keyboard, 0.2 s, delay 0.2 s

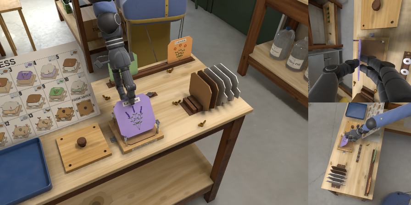R -86 616 647, 23 84 -49, -37 54 75, 0, tips 0 -11 176, 15 9 177, -15 9 177. Base. Camera 1626, 0 70 71, 100 0 0

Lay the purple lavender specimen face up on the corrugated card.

> d1 f3 s2
